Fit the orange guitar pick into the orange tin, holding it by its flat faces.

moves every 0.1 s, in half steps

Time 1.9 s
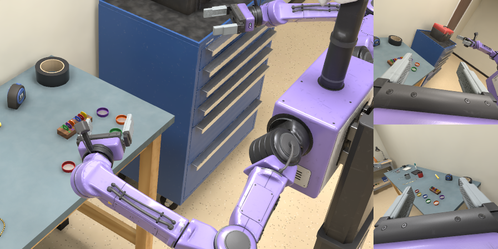C539 R533742668404507474474500597094e670738691 L469741541508507599596473494094e542756458

hold
L499504507498498501500
L492510518496494500500
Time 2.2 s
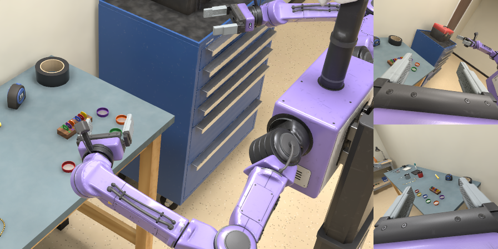C539 R533742668404507474474500597094e670738691 L469742541508507599596473494094e541756458

L485522543489488500500
L472536571484480498500
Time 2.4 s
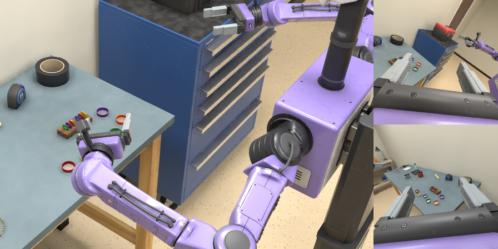C539 R533742667404507474474500597094e670738691 L468743544506509599596473497094e541756458

L465550596478474498500
L456560612473468498500
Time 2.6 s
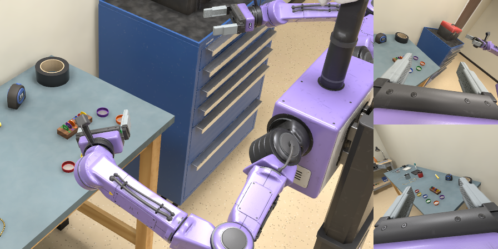C539 R533742667404507474474500597094e670738691 L466746550500514599596472504094e539754458

L453564620471464499500
L452566623470464499500
